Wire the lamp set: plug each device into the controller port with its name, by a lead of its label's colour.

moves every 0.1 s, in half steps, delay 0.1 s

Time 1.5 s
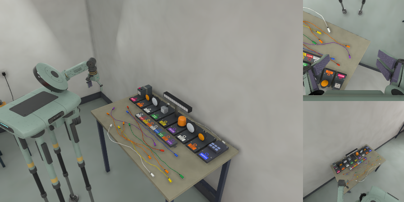C533 R373749686500600500415500552120e294732683

hold
B500498498
B500494494
B499488489
B499482484
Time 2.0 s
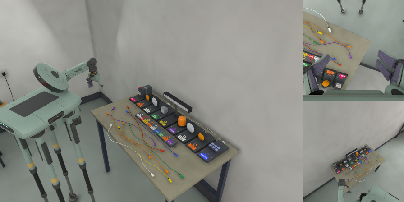C533 R376749685500600500415500553120e296732682

B498476478
B498471473
B498468470
B498465467
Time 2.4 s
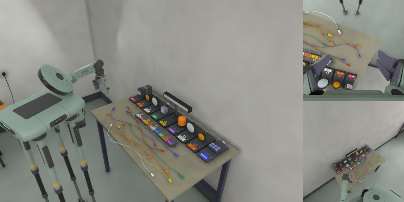C533 R393749673500600500419500559120e311732677

B497462464
B496460463
B496459462
B497458461
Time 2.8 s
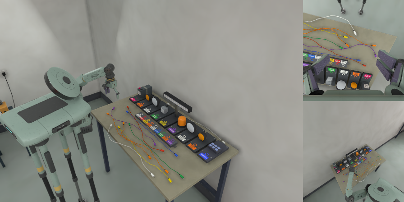C533 R417749652500600500426500568120e336732666

B497461463
B497462465
B497464467
B498468470
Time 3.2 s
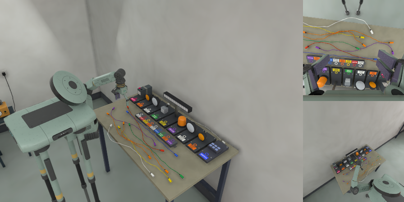C533 R437749632500600500433500575120e361732651

B498473474
B498477478
B499482483
B500488489
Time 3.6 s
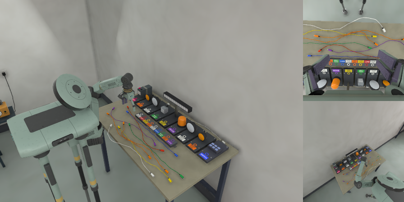C533 R452749613500600500440500580120e377732638

B500494494
hold
hold
hold
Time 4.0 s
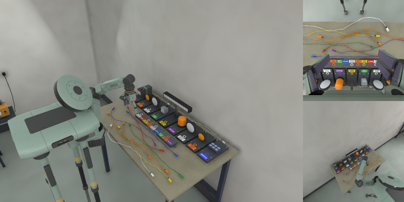C533 R456749608500600500441500581120e382732635

hold
hold
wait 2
R502502496498500500500
R504504490496500500500
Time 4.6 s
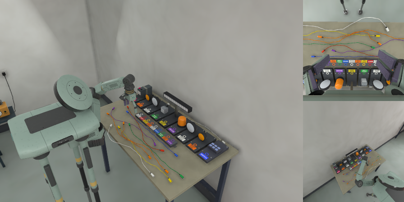C533 R456749608500600500441500581120e381732635

R507508480492500498500
R513512470486500498500e502504502
R517516457482502499500e504502502
R516516447478500497500e506506506
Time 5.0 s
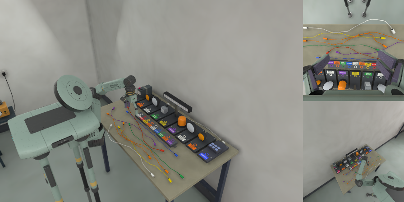C533 R457751603501600493441506581120e382732635

R518518435472498497500e508512510
R517516425466498499500e510512508
R517514413460496503500e514514510
R515508403456494506500e514516512
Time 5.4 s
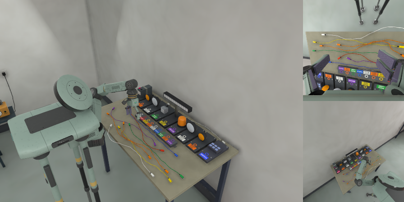C533 R462755587502595470441525577120e384734637

R512500396450492508500e514516512
R510492388446488512500e516520511
R510480388443484518500e518520511
R510468390439480524500e520524513
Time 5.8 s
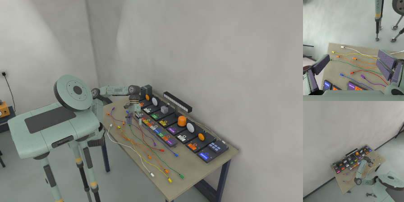C533 R464755564498578438432545558120e388737639

R512458396437478532500e522524513
R517448399435474540500e524526513
R525442411434470550500e524528513
R535440425434468560500e526530513
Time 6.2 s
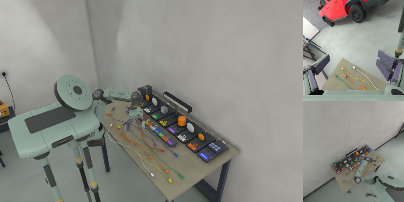C533 R467745541496541409413543523120e393741641

R548444438436466568500e528532511
R562456454441466576500e528530511
R575472467443466586500e530528509
R583488475447466590500e530526509
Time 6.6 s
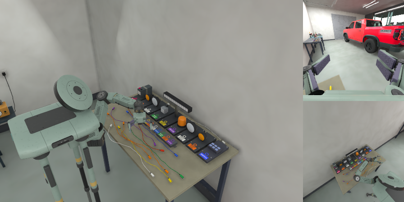C533 R477735529507503400400502493120e399746643

R581500481459468583500e530516503
R575502481469470577500e528498495
R565500478476472569500e528482489
R555502472484474561500e527470483
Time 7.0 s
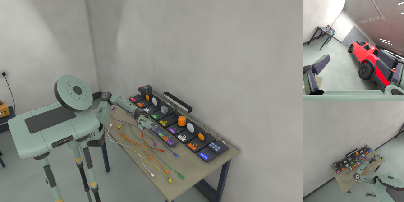C533 R496734524539486409429433480120e407748643

R543506469490476556500e527466479
R529516465494480556500e527464477
R515530461500484558500e527466477
R503542460500486564500e531472477
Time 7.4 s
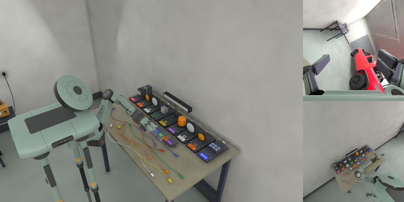C533 R504736516556501417467408477120e412740638

R492548456495486576500e539476475
R488552454483484595500e555488474
R493552458477482601500e569508478
R501556470479478595500e575522479
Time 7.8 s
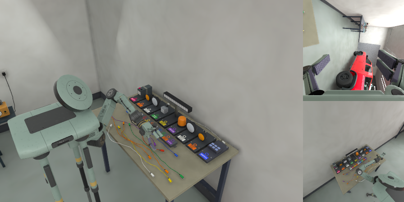C533 R503747507554531422531406484120e422736633

R507566482491472586500e577526475
R506576490503468578500e575524469
R502578498512468568500e569520466
R496576506518468561500e563516464
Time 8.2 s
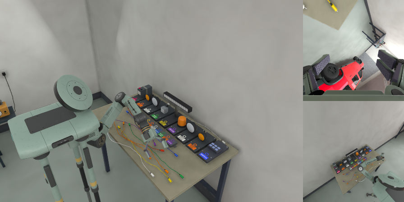C533 R504760503544555428578438500120e438741627

R490570510522468555500e557512462
R486564512524468549500e553512460
R484558515526468545500e551512458
R483548517525470539500e545510458
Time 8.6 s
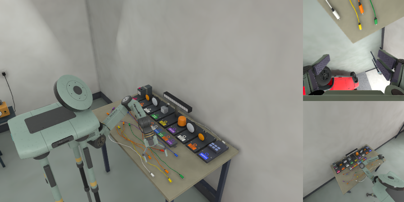C533 R502775505529580448596475515120e451745619

R483540519527472533500e541510461
R483534519527472529500e537510463
R483530517525474523500e533508463
R483524517525478519500e529508465
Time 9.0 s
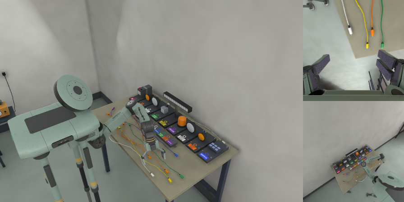C533 R498785509515594470594496534120e460747611

R485518517523480517500e525506467
R486514514521482515500e523506469
R488510512518484511500e519506473
R488508510516488509500e515504475
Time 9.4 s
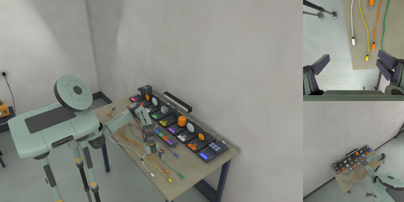C533 R494789513505599489586501550120e466749604

R492506508514490508500e511504484
R494502508510492504500e510502486
R496502504506496502500e506502492
R498502502504498502500
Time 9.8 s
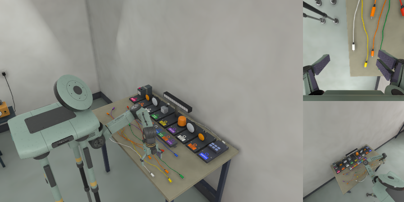C533 R492790515501600499583500556120e468750600

hold
hold
R500514500500500500460
R500532500500500500460
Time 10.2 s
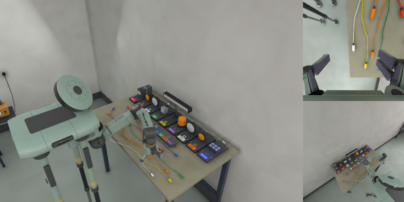C533 R492791515500600500582500557120e469750599

R500548500500500500460
R500558500500500500460
R498558500500500500460
R500548502500500498460
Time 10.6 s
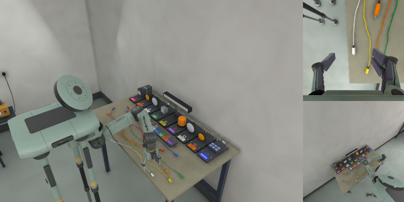C533 R492800515500600500582500557098e470755601

R500532502500500498460
R498522500500500500460e498504506
R500510498500500500460
R500502500500500500463
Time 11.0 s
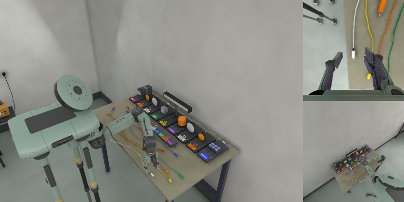C533 R492809515500600500582500557057e470759602

R500500500
hold
hold
hold
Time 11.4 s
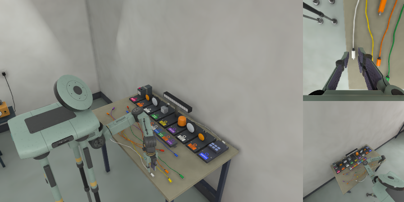C533 R492809515500600500582500557024e470759602

hold
R500510500
R500520500
R500530500500498502500
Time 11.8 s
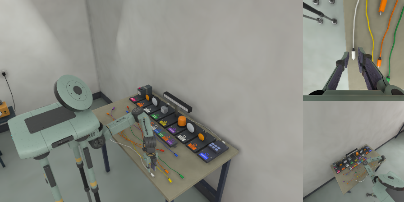C533 R492809515500600500582500557024e470759602

R500534500
R500532500
R500528500
R500518500
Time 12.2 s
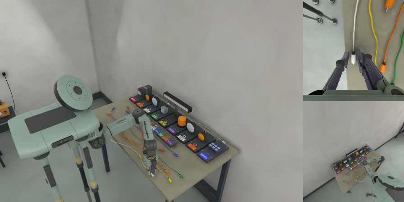C533 R492816515499600500582500558024e471763602

R500512500
hold
hold
R500500500500500500476
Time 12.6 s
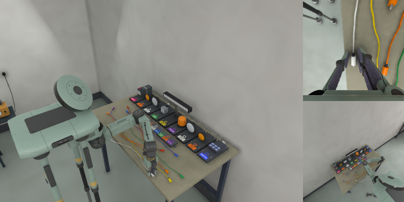C533 R492819515499600500582500558024e471765602

hold
hold
hold
hold
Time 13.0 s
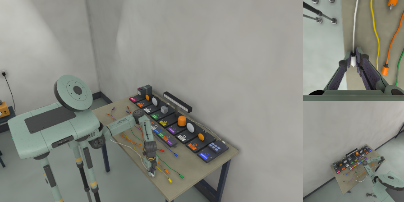C533 R492819515499600500582500558013e471765602

hold
hold
hold
hold
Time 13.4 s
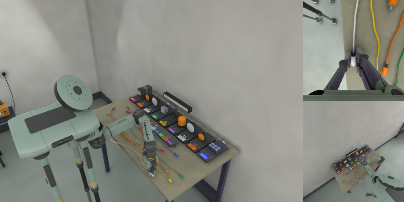C533 R492819515499600500582500558012e471765602

hold
R498484510
R497466522500502500500e486480514
R495450534502508500500e479474527
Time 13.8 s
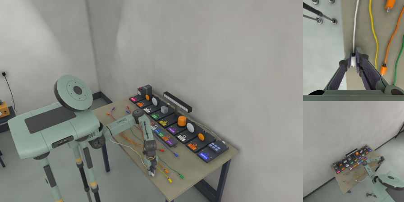C533 R492817516499600500582500558012e471764603

R494440546504516502500e477472525
R492434562506524504500e471476533
R493432576508530506500e457458541
R489442588510532506500e446448546
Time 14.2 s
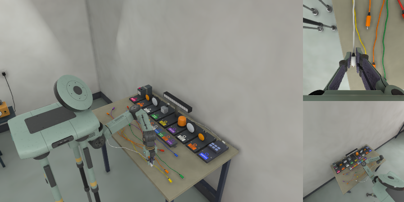C533 R490804528499600503589500545012e465759610

R487452596512532504500e444464550
R486464603512530504500e436468552
R486478605512526504500e430468550
R486488607514524504500e434486550
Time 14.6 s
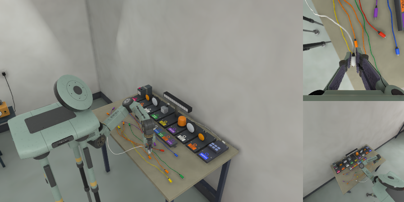C533 R488794549498599512597500524012e452750621

R486492609514524504500e428484547
R484494609516524503500e419476543
R484494609516522501500e423490539
R484496607516520499500e425502537
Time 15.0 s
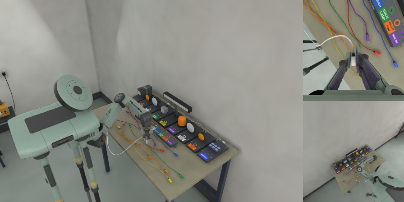C533 R484792573499597522600500506012e436746632

R486498607516520499500e415482527
R484496609518520499500e411480523
R482494609518518499500e419498523
R484496607518516499500e425514525
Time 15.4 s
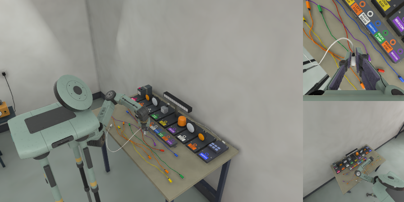C533 R481791597503594534600500491012e417744639

R484496607520514497500e425518521
R484496605520514495500e423518517
R484496605520514495500e420518513
R482496609520512495500e420518507
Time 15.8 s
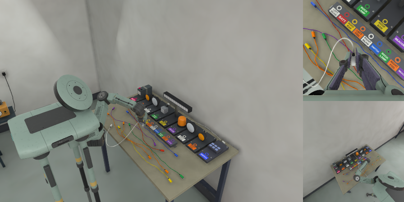C533 R477791617509589544598500481012e400747643

R482496609522512495500e420518503
R482496609522512493500e418524501
R484496609522512493500e420522497
R484500607524512491500
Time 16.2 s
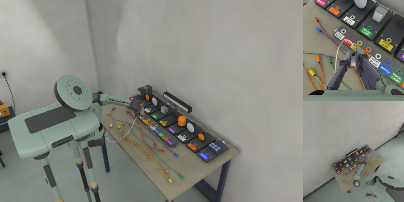C533 R473790644517580557596500471012e382752645

R486504607524512491500
R488514608524510491500
R494524606524510491500
R501538590522510489500
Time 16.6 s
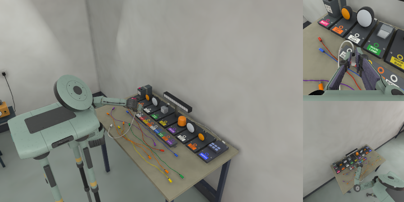C533 R470791665525570567593501464012e367759643

R507548574518508489500
R510550556512504494500e488538502
R513548536508502496500e500526504
R513538522
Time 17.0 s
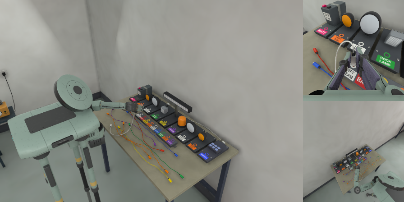C533 R471801683533558574591501459012e360768643

R508526512
R504510504
R502504500
hold
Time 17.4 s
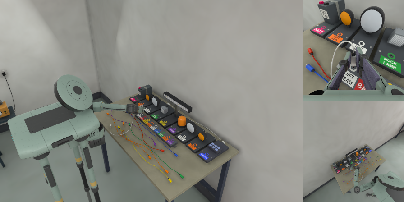C533 R472806685534557575591500459012e361772643

hold
hold
R502506502
R504514502
R502518502
